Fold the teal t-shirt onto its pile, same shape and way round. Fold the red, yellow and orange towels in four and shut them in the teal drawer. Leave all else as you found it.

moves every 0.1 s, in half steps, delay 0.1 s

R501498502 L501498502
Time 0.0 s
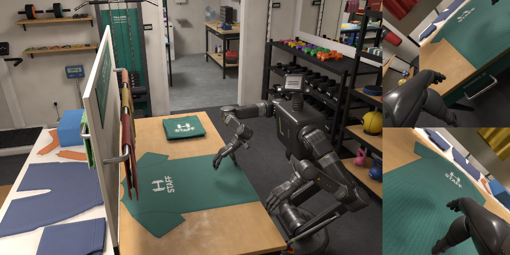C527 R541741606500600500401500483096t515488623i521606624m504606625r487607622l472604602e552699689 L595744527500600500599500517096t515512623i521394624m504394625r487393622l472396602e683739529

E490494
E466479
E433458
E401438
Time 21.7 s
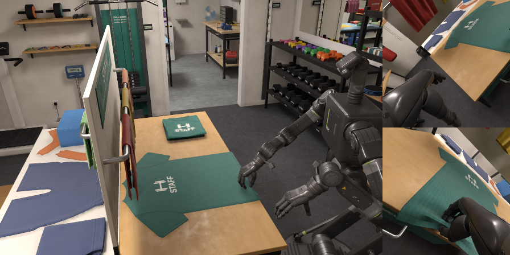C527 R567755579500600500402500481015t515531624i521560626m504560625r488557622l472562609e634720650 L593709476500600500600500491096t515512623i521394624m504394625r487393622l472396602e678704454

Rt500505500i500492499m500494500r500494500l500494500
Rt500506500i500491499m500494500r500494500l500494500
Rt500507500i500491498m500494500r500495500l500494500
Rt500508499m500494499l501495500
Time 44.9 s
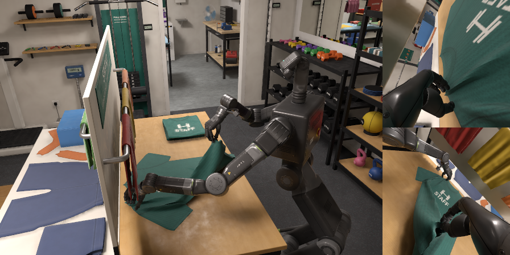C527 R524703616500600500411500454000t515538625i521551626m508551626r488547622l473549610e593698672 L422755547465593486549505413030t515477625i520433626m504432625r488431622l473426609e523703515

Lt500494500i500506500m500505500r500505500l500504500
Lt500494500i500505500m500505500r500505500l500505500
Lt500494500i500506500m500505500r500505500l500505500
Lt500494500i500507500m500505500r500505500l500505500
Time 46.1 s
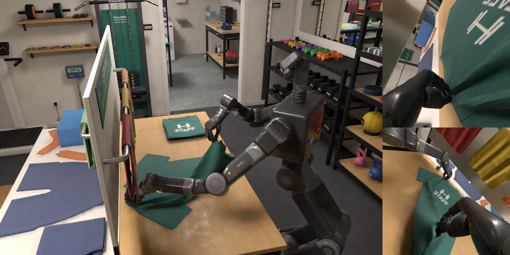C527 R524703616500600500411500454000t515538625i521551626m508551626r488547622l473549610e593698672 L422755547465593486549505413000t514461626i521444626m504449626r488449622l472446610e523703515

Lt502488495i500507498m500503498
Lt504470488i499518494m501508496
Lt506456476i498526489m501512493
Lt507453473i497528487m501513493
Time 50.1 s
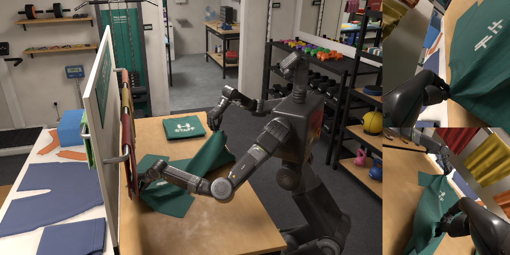C527 R528695633497600502414499448000t515538625i521551626m508551626r488547622l473549610e600689687 L431738551466593487553508416000t514453624i522443627m503454625r488453622l472451610e528702504

R516480542505498505500 L522462511506492501500
R516480544505496505500 L524460513506494499500
R516478546503496506500 L524458515506494499500
R517478550503498506500 L524458515506492501500
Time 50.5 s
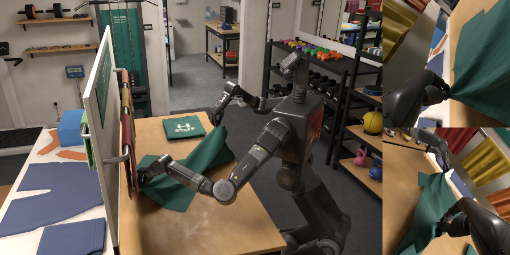C527 R530692642493600505416497446000t515538625i521551626m508551626r488547622l473549610e605687691 L435731554466594489558511419000t514453624i522443627m503454625r488453622l472451610e529702500

R519478550505498505500 L524458517508492501500
R519478552505496505500 L525456519508492501500
R519478552505496505500 L526454517506492499500
R519476554505498505500 L527454519506492499500
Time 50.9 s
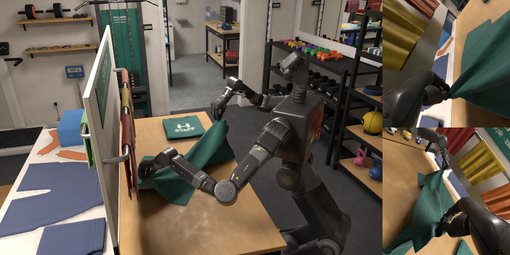C527 R533687653489599508417495444000t515538625i521551626m508551626r488547622l473549610e611685696 L440722558466594492562516423000t514453624i522443627m503454625r488453622l472451610e530701499

R519476554504498503500 L525454521506492501500
R519476556504496503500 L525454521508490501500
R517478554505496505500 L525454521508490501500
R517478554505498505500 L525454521506492499500
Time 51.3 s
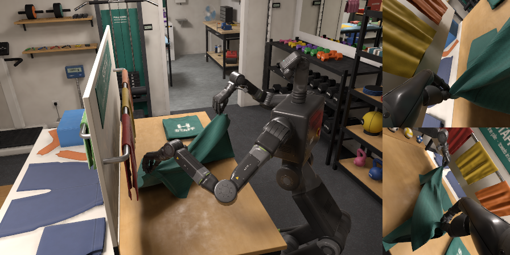C527 R537683664485598511418494442000t515538625i521551626m508551626r488547622l473549610e617683700 L445713562466594495567520429000t514453624i522443627m503454625r488453622l472451610e530701499

R517478552505498505500 L525454521506492499500
R519478552505496505500 L523454523508492501500
R517478550505496505500 L523456523508492501500e492506517
R516480548505498505500 L523454523510492501500
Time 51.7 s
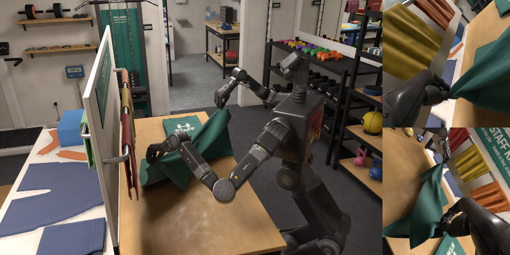C527 R539679675481597514420493440000t515538625i521551626m508551626r488547622l473549610e623681704 L449704567466594498571524434000t514453624i522443627m503454625r488453622l472451610e529701500

R516480548505498505500 L522454525512492502500
R516480548505498505500 L522454525514492502500
R516480548505498505500 L522456525514494502500
R514480547507498505500 L520456528512494502500
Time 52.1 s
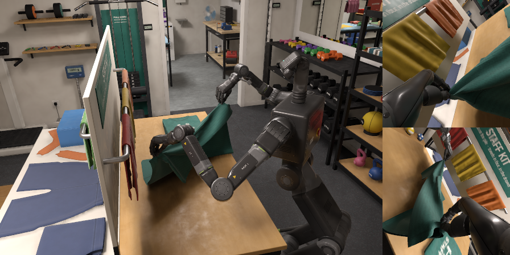C527 R542675686477596516421492439000t515538625i521551626m508551626r488547622l473549610e628679706 L453695572465594505575531441000t513452624i522443627m503454625r488453622l472451610e527702504

R514480545507496505500 L520458528512492500500
R514482543505496505500 L518460530512492500500
R514482543505498505500 L518458530512494502500
R514482543505498505500 L518458530512494502500
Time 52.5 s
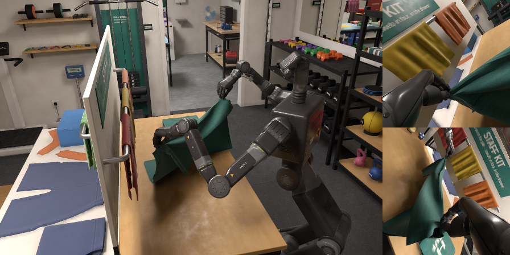C527 R544671695473594519423491437000t515538625i521551626m508551626r488547622l473549610e631677707 L457687579464593511577536448000t513452624i522443627m503454625r488453622l472451610e524702509

R513482541504498503500 L518460530512494502500
R513482539504498503500 L516462530512494502500
R513484537505498505500 L514462530512494500500
R511484537505498505500 L514462530510494501500
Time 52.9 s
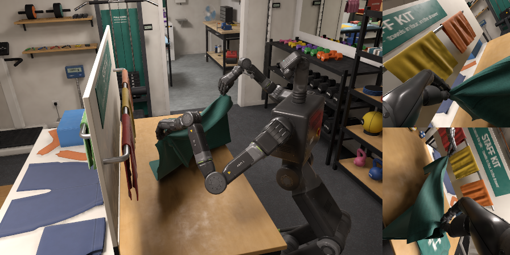C527 R546668704470593522424491435000t515538625i521551626m508551626r488547622l473549610e634675708 L460679585462591518579542455000t513452624i522443627m503454625r488453622l472451610e521702516

R511484537504498503500 L514464530510494501500
R511484535504498503500t506545473 L514466528510494503500
R510486533504498503500 L512468529510494503500
R510486531504498503500 L512468527510494501500
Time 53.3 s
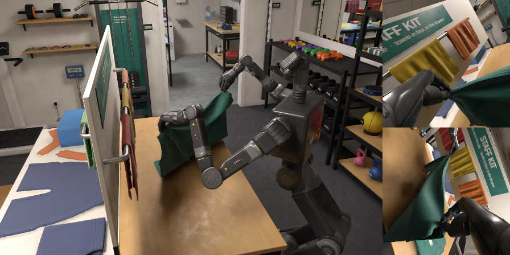C527 R548665712467591524426490434000t515538625i521551626m508551626r488547622l473549610e635674709 L462672592460589523580546462000t513452624i522443627m503454625r488453622l472451610e518700523

R510486527503498504500 L511470525510496501500
R509488525503498504500 L509472525508496501500
R509488525504498503500 L509474523508496501500
R507488525 L509474523508496501500
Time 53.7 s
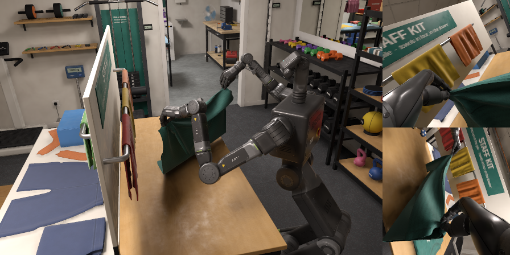C527 R549663718464590525427490432000t515538625i521551626m508551626r488547622l473549610e636672709 L464666598459587527581548467000t513452624i522443627m503454625r488453622l472451610e516699530

R507490523502500502500 L509476521508496501500
R507490519503500504500 L509476519506496501500
R506490517 L508480515506496501500
R505492509502498502500 L505484507
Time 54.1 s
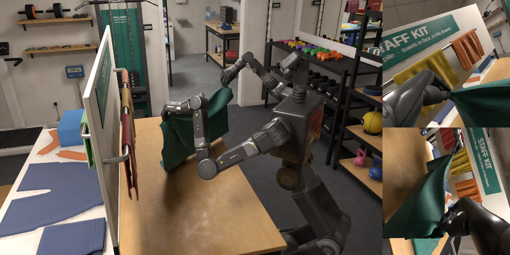C527 R550661723462589527427490432000t515538625i521551626m508551626r488547622l473549610e637671710 L465661603457585530582550472000t513452624i522443627m503454625r488453622l472451610e515697536

hold
L502498498
hold
hold
hold
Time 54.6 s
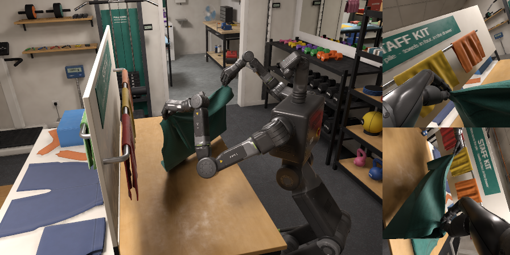C527 R550661724462588527428490431000t515538625i521551626m508551626r488547622l473549610e637671710 L466660604457585531582551473000t513452624i522443627m503454625r488453622l472451610e514696538

hold
R501496496 L499500496
hold
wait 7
E489497
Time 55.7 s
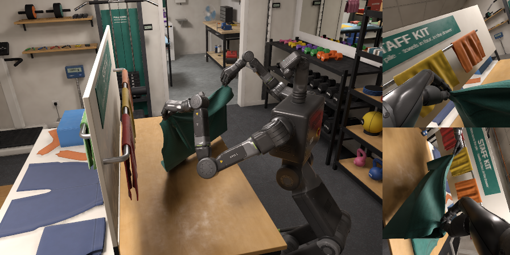C527 R550661724462588527428490431000t515538625i521551626m508551626r488547622l473549610e637670710 L465661604457585531582551473000t513452624i522443627m503454625r488453622l472451610e514697538

E465492
E434486
E411481
E407480
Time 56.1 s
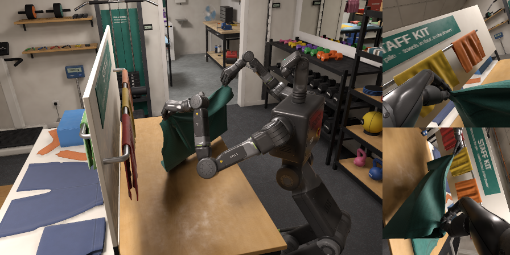C527 R550661724462588527428490431000t515538625i521551626m508551626r488547622l473549610e637670710 L465661604457585531582551473000t513452624i522443627m503454625r488453622l472451610e514697538

E425484
hold
hold
hold
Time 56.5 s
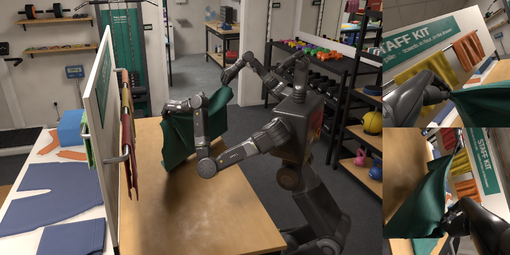C527 R550661724462588527428490431000t515538625i521551626m508551626r488547622l473549610e637670710 L465661604457585531582551473000t513452624i522443627m503454625r488453622l472451610e514697538

hold
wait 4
E496500
E480501
E454502
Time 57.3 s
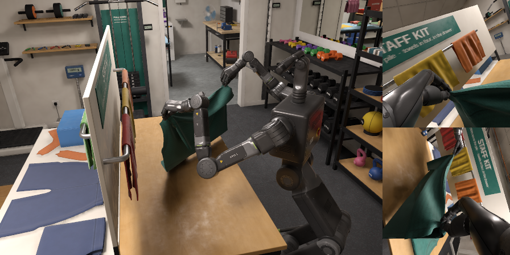C527 R550661724462588527428490431000t515538625i521551626m508551626r488547622l473549610e637670710 L465661604457585531582551473000t513452624i522443627m503454625r488453622l472451610e514697538

E422504
E393505
E369506
E352507
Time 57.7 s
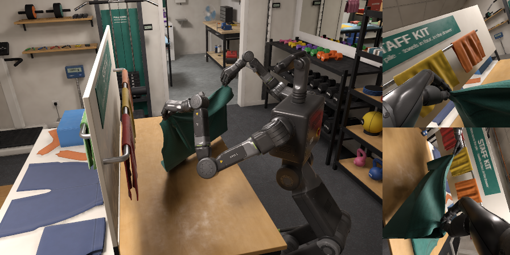C527 R550661724462588527428490431000t515538625i521551626m508551626r488547622l473549610e637670710 L465661604457585531582551473000t513452624i522443627m503454625r488453622l472451610e514697538

E343507
E344507
E354507
E372506
